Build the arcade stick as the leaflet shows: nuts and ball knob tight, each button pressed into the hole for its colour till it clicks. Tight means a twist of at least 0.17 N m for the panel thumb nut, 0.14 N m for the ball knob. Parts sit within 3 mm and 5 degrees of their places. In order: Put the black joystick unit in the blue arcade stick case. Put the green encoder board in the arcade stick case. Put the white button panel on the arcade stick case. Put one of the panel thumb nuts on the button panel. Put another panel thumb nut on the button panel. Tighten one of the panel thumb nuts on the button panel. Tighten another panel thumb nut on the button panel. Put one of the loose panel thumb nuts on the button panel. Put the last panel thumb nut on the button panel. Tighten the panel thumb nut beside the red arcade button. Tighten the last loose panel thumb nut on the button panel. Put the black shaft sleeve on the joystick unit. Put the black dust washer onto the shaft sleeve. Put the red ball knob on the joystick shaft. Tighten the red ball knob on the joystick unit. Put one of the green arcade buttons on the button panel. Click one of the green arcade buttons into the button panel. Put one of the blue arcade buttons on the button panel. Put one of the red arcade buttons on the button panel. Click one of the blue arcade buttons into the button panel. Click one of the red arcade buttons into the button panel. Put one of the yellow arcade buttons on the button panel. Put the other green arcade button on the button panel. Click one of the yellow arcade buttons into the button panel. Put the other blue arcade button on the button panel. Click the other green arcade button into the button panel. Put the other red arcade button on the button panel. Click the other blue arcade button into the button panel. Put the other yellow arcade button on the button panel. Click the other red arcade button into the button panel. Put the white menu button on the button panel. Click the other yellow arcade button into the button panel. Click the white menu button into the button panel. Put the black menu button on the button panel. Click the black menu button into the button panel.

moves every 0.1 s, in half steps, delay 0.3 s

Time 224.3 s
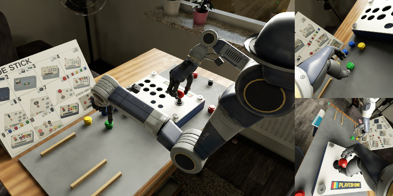C537 R534646452500600500417500444032t515523624i524569625m506570626r490541566l478539560e610631445 L463656429499600501531501405045t515483624i524423625m507423625r490460566l478461559e525628367

R496504502500538500500t501526491i498488496m500488495r500500497l501500497
R498504502500584500500t500518495i499492498m500491497r500500497
R496504502500604500500t501519495i499491498m500490497r500500497l501500497
R497504504500608500500t502522493i499490497m499488496r500500497
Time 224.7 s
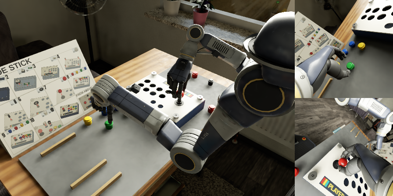C537 R533646453500600500447500415026t516526624i523567625m506568625r490541565l479539558e604627454 L463656430500600500531501405045t515483624i524423625m507423625r490460566l478461559e525629367

R497504504500608500500t503524492i499489497r500500497l500500498
R496502502500608500500t503527491i498487496m499485495r500500497l500500498
R496502502502608500500t503526492i498488497l500500498
R496502502502604500500t503524492m500487495r500501497l500501498
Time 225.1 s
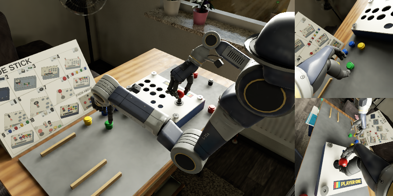C537 R534647452500600500404500471026t514526624i524566625m506568625r490540561l480539555e614633439 L463656429500600501531501405045t515483624i524423625m507423625r490460566l478461559e525629367

R496504502502602500500t503522493i499490497m500488496
R496504502500604498500t503519495i499491498m500490497l500501499
R496504502500606498500t502515496i499493498m500492498r499501499l500501499
R496504500502606498500t502514496i499494498
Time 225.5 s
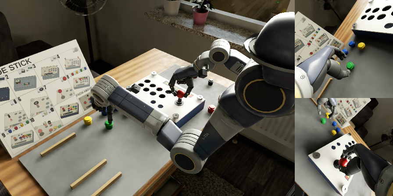C537 R534646452500600500413500549025t515526624i523565625m506568625r490540558l479540553e619634431 L463656429500600501531501405045t515483624i524423625m507423625r490460566l478461559e525628367

R496502500502576500500t501513497i499494499r500502499l500501499
hold
R496502500500506498500t502514496
Rt502510498i499496499m500494499
